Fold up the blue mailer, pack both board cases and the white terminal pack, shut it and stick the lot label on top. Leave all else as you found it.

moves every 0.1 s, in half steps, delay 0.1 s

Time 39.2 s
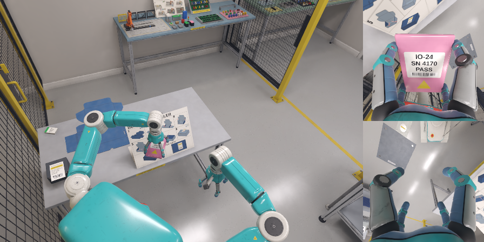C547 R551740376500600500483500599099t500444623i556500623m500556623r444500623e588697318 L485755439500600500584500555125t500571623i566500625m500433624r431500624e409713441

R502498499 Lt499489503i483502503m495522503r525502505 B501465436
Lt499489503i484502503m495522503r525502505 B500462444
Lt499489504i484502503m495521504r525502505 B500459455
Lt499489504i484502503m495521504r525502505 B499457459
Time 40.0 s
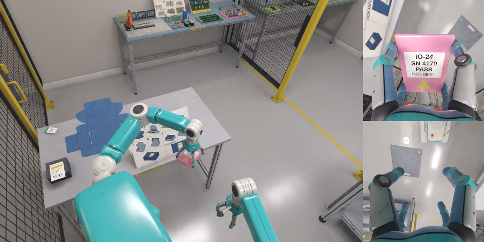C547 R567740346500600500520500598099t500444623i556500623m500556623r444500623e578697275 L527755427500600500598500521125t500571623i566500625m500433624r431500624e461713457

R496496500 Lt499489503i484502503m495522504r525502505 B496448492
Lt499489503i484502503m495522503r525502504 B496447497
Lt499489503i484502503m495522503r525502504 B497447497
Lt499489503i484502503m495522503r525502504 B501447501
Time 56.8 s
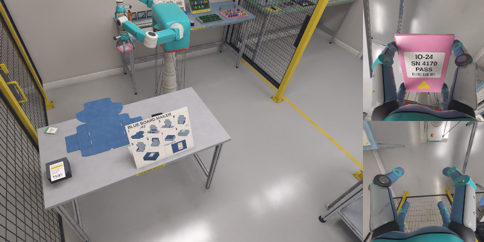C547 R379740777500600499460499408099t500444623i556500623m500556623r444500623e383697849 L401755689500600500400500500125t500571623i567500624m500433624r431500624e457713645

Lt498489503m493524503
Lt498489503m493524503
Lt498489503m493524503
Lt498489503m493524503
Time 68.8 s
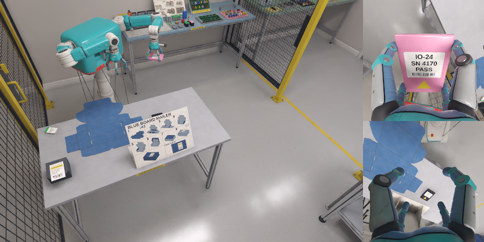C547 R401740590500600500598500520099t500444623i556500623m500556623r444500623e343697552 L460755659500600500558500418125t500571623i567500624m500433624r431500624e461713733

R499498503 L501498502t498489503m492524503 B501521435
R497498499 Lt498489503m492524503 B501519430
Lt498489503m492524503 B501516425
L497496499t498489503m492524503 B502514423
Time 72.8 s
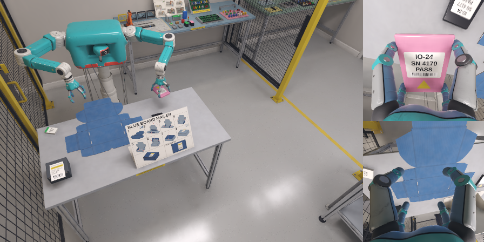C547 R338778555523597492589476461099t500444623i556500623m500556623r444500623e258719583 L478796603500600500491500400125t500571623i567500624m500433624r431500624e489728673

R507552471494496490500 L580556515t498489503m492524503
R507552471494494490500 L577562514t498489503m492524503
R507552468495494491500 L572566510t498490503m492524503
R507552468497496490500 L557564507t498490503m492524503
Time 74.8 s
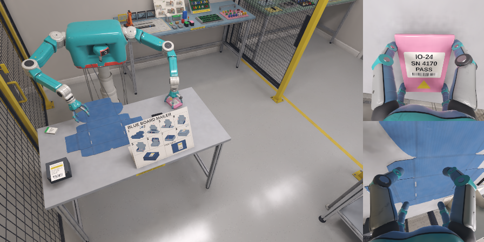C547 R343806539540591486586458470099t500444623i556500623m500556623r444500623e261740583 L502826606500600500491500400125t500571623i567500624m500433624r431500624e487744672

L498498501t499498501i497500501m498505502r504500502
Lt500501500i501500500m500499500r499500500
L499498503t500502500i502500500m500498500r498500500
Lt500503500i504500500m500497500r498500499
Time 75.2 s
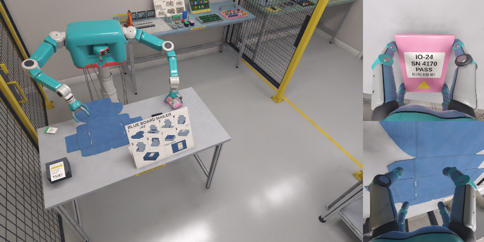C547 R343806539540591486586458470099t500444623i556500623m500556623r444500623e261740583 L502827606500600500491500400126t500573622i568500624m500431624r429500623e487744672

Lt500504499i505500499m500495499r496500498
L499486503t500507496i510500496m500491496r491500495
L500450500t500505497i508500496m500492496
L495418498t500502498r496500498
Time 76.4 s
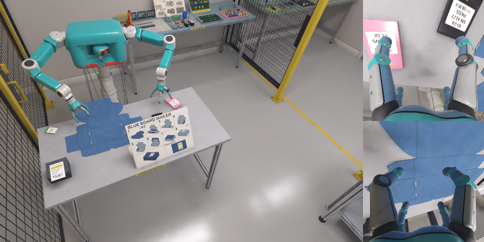C547 R343806539540591486586458470099t500444623i556500623m500556623r444500623e261739583 L474808597498598478492478403126t500579619i579500620m500421619r421500620e490734677

L406492472479500503500
L406492472479500503500
L405492471478500501500
L404492472476500502500
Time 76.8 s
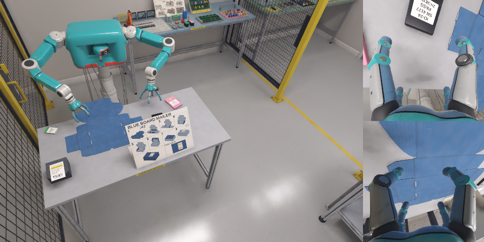C547 R343806539540591486586458470099t500444623i556500623m500556623r444500623e261739583 L454806590497593462492462408126t500579619i579500620m500421619r421500620e488737673

L405490473476500502500e482530464
L407490474478498501500e477534460
L406492472478498501500e470542455
L405492473479500503500e467546457
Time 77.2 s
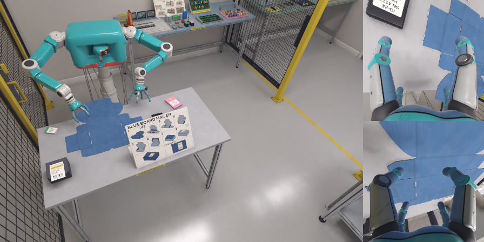C547 R343806539540591486586458470099t500444623i556500623m500556623r444500623e261740583 L434805583497585447493447415126t500579619i579500620m500421619r421500620e484744665

L404492476479500503500e461548455
L407490477476500502500e455550457
L404492476476500502500e449552455
L413492480478500501500
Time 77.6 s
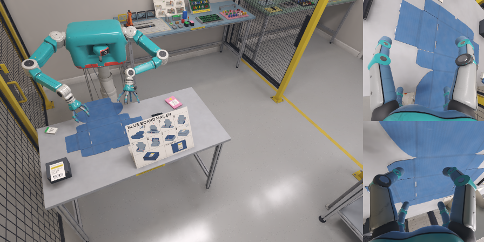C547 R343806539540591486586458470099t500444623i556500623m500556623r444500623e261740583 L414803577495575434495434425126t500579619i579500620m500421619r421500620e476754656

L447494488
hold
L501496502
hold
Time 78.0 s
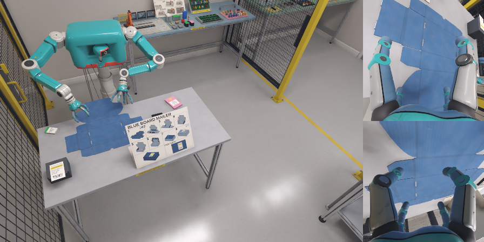C547 R343806539540591486586458470099t500444623i556500623m500556623r444500623e261740583 L404802575495570428495428431126t500579619i579500620m500421619r421500620e469760650

hold
hold
hold
L502498503
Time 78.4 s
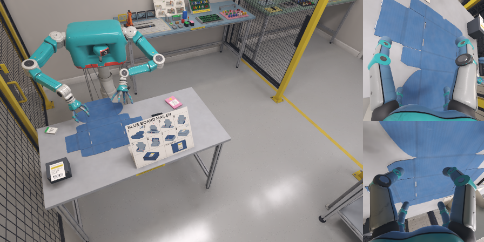C547 R343806539540591486586458470099t500444623i556500623m500556623r444500623e261740583 L404802575495570428495428430126t500579619i579500620m500421619r421500620e469760650

hold
hold
hold
Lt500494504i496500502m500504503r504500502
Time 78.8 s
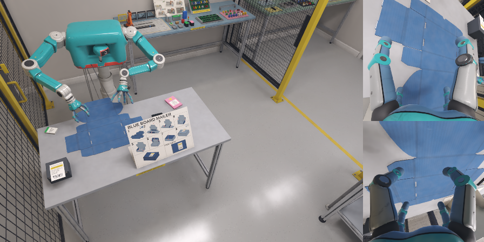C547 R343806539540591486586458470099t500444623i556500623m500556623r444500623e261740583 L405802575495570428495428430126t500579619i579500620m500421619r421500620e469760650

Lt500469512i484500508m500514507r519500509
Lt500441511i459500512m500540512r538500512
Lt500420497i448500510m500550510r555500509
Lt500425482i452500505m500546506r543500505
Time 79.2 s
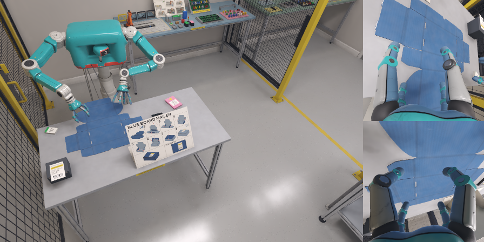C547 R343806539540591486586458470099t500444623i556500623m500556623r444500623e261740583 L405802575495570429495428430107t500553630i567500626m500432625r434500626e469760650

Lm500531501
Lm500516499
Lr508500499
Lt500496497i499500500m500503500r507500499
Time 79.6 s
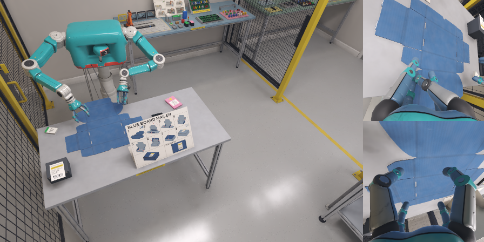C547 R343806539540591486586458470099t500444623i556500623m500556623r444500623e261740583 L405802575495570428495428430000t500481615i521500632m500476632r476500632e469760650

R499516503 L497510499504500500500r505500499
R499546503 L498532497515500498500
R500570504 L497548495524500498500t500496497
R500574504 L497552495525500500500m500506499
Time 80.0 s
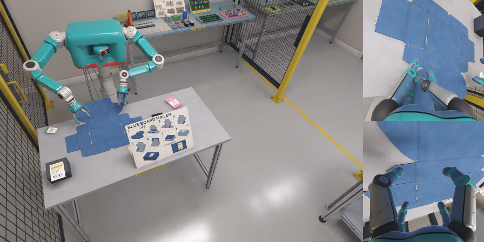C547 R343812539540591486586458470099t500444623i556500623m500556623r444500623e262742583 L404807574496575434494434425000t500481614i520500631m500473632r482500631e468761649

R497552504 L498552497525500500500
R497522504 L498550497524500498500
L498536497517500497500m500504499e480498481
L497514499509500500500
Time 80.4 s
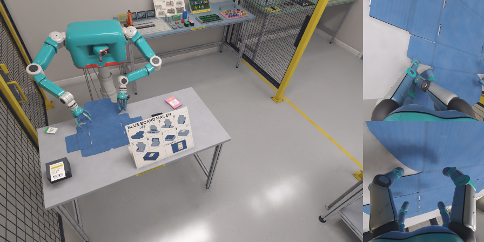C547 R343822539540591486586458470099t500444623i556500623m500556623r444500623e264749584 L404819573496585448494448415000t500481614i520500631m500474632r482500631e463762645

Lt500497497
L499496503m500503499
hold
R501498502 L500498500t500495496
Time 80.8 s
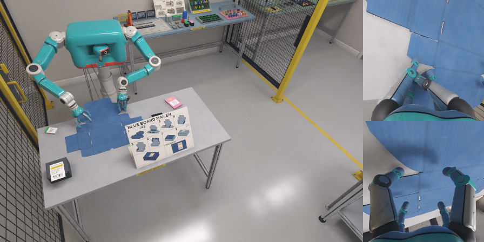C547 R343822540540591486586458470099t500444623i556500623m500556623r444500623e264749584 L404820573496587450494450413000t500480614i520500631m500474632r482500631e462761644

R503500501 L500500500t500495496m500503499
R503502501 L500502500m500504499
R503502501 L500502500t500498498
R503502501 L499502498t500498498
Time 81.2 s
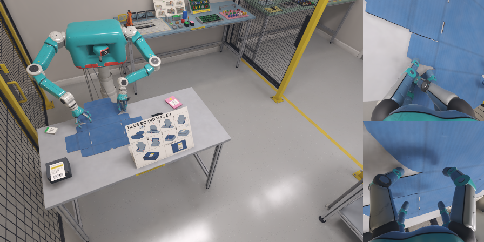C547 R343823539540591486586458470099t500444623i556500623m500556623r444500623e264749584 L404821573496587450494450414000t500479613i520500631m500475631r482500631e462762644

R503502501 L499502498
R503504501 L500502500t500499499
L500502500
Rt500501500 L499502498
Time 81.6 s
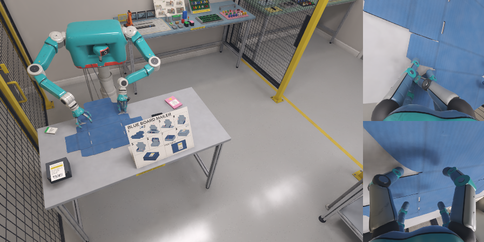C547 R343823539540591486586458470100t500443623i556500623m500556623r444500623e265750584 L404822573496587450494450414000t500480613i520500631m500475631r482500631e461762644

L499502498
hold
L500500500
Rt500501501
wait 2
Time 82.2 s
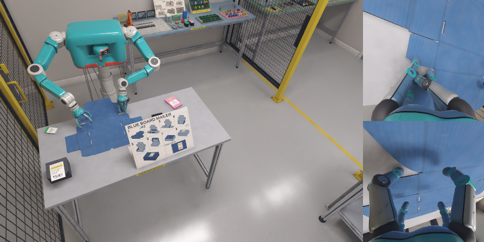C547 R343823539539591486586458470100t500443623i556500623m500556623r444500623e265750584 L404823572496587450494450414000t500480614i520500631m500476631r482500631e461763644

Lt500498498
L500502500
Rt500502500
L501502502m500503500
L500504500t500497497m500504500
hold
Lm500504500
Lt500496496
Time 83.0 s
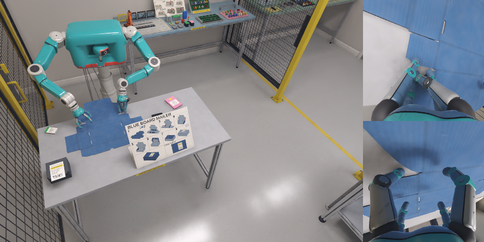C547 R343823539539591486586458470098t500445623i556500623m500556623r444500623e265750584 L404823572496587450494450414000t500482614i520500631m500478631r482500631e461763644

Rt500499501
Lt500496496
Lm500505499
Rt500499500 Lt500496496
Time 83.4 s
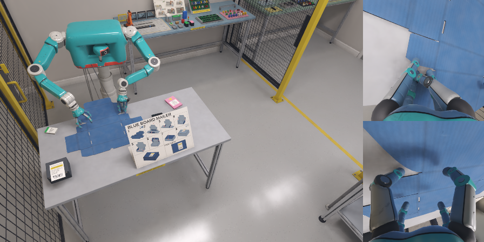C547 R344823539539591486586458470098t500445624i556500623m500556623r444500623e265750584 L404823572496587450494450414000t500482615i520500631m500478631r482500631e461763644

Lt500497496
R503504501 L495504496m500506499
R507504501t500498500 L484504488t500496495
R512504500t500498500 L477502483
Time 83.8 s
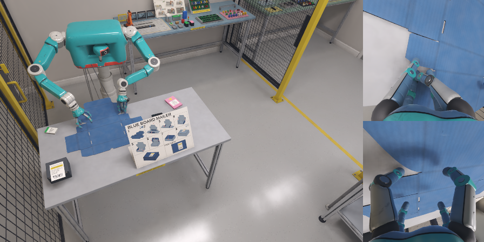C547 R344823539539591486586458470099t500444623i556500623m500556623r444500623e266750584 L403823571496587450494450413000t500484614i520500631m500479631r482500631e461763643

R513504499 L473502481t500496496m500507498
R512504509
R511504524t500502500 L499502503
R509504541 L513500518t500496495m500503500
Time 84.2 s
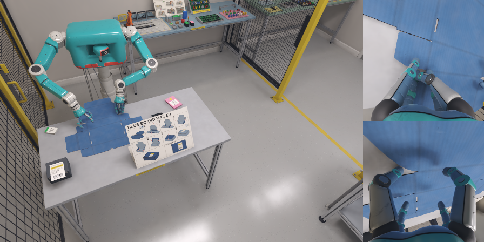C547 R346823540539591486586459470100t500443623i556500623m500556623r444500623e267750584 L399823569496587450494450413000t500484614i520500631m500480631r482500631e456764640

R509504557 L522500527m500500501
R510504566 L524500530m500498501
R510504568 L523502528t500496495m500497501
R512504567t500497500 L524502526m500496501
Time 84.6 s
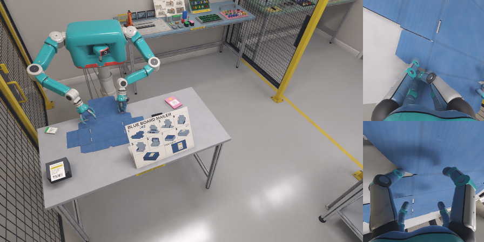C547 R348823551540591486586458471097t500446623i556500623m500556623r444500623e264750584 L403823574496587450494450414000t500486615i520500631m500480631r482500631e461763644

R512504567 L525502525m500497500
R514508566502502503500 L524502523m500497500
R516512565505502509500t500496500 L523502521t500496496m500498499
R517512564505500509500t500495500e523506496 L523502517m500498499
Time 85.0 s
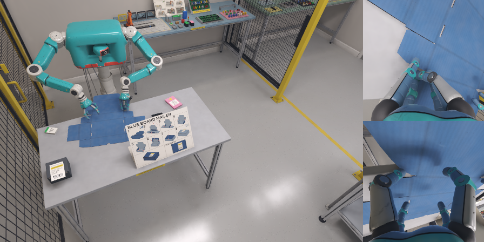C547 R351823564537592486587460470097t500446623i556500623m500556623r444500623e263751585 L408823578496587450494450414000t500487615i520500631m500479631r482500631e466763648

R516504562503500505500t500498500 L523502512m500498499
R510498547 L517502509m500497499
R504498523t500501500 Lt500494495m500498498
R500498504 Lt500496496m500495499
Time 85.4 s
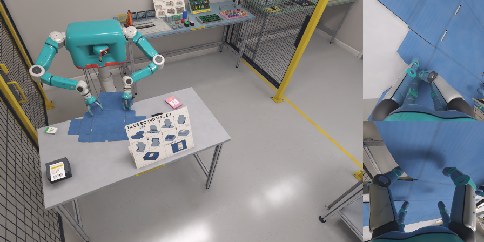C547 R354825575534593488588464469101t500442623i556500623m500556623r444500623e267752584 L411823580496587450494450414000t500487615i520500631m500480631r482500631e469762651

hold
Rt500501500 Lm500496499
L501500502m500497499
R501498506 L503500501t500497498m500499500
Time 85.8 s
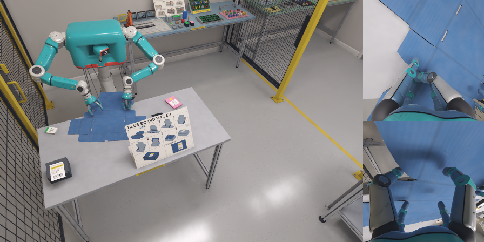C547 R354825575534593489588464469100t500443623i556500623m500556623r444500623e267752584 L412823580496587450494450414000t500484612i520500631m500479629r482500631e469762651

R507498528 L508500493497500499500t500496498m500501500
R512498550 L512500484495500498500t500496499m500502501
R516498557 L511502471493500499500m500503501
R518498552 L507502455491500500500t500496498e488498486
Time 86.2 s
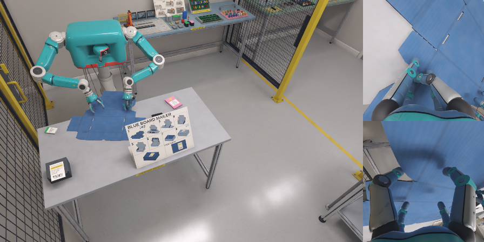C547 R355825582534593488588464469099t500444623i556500623m500556623r444500623e267754585 L413823578497585448494448415000t500482612i520500631m500480629r482500631e469763652

R520500539 L501502444489500501500t500497498m500503500
R520500528 L496504440489500501500
R522498522 L493504439491500500500t500497497
R525498520 L491504439491500500500m500504500
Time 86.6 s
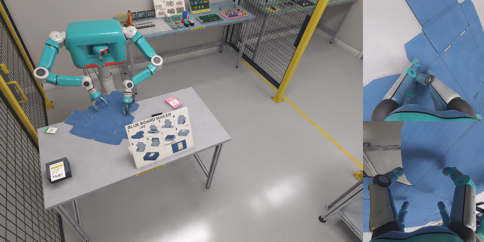C547 R360825590534593488588464469099t500443623i556500623m500556623r444500623e272757585 L413823566496582443494442418000t500482613i520500631m500480630r482500631e466762648

R531498519 L487504441489500501500
R534498520 L485504442488500500500t500497497
R537496516 L481504442488500500500t500496496m500504500
R536498512 L477504442489500501500t500497496
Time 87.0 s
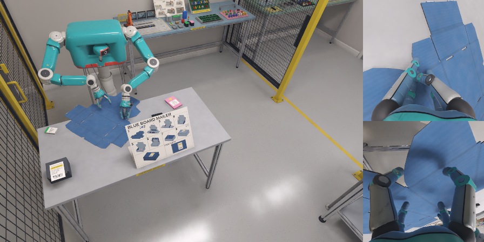C547 R366825594534593489588464469099t500443623i556500623m500556623r444500623e278759586 L411823554496578437494437423000t500483613i520500631m500480630r482500631e459764642

R531498506 L471504445491500500500m500504498
R526498501 L468506447491500500500t500497497
R522498494 L463504447492500502500
R518498487 L463504450492500502500t500497497m500499500
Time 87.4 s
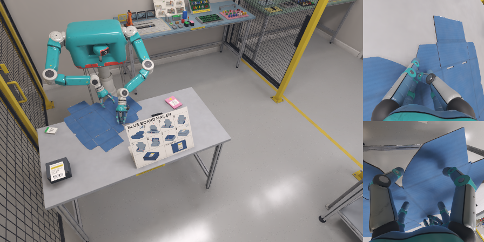C547 R373825595534593489588464469100t500443623i556500623m500556623r444500623e285760586 L405823542495573432494432427000t500483613i520500631m500481630r482500631e449765636

R514498483 L461504451493500499500m500505499
R511498482 L459504452493500499500t500498497m500506498
R509496479 L457504453m500507498
R506496478 L458502455497500502500m500508498
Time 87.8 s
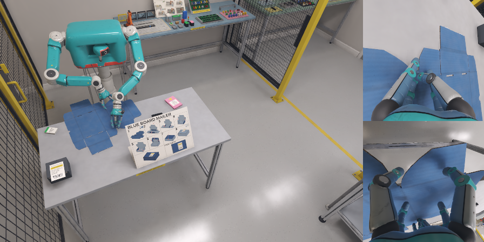C547 R376825591534593489588464469099t500443623i556500623m500556623r444500623e287759586 L397823531495570429494429430000t500484613i520500631m500482629r482500631e436765630

R505498481e507490496 L463500463m500508498
R502498487 L472500475t500497497m500504499
R501498493 L484500488m500511497
L494500497m500507498
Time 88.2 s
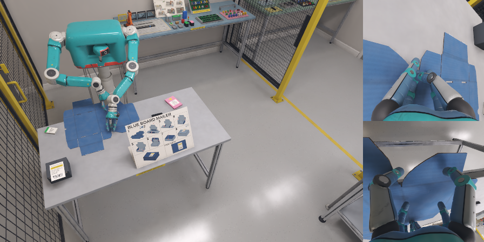C547 R377825588534593489588464469099t500443623i556500623m500556623r444500623e289758586 L391823524495570429495428430000t500484613i520500631m500482629r482500631e421763626

Lm500508498
Lt500497496
hold
hold
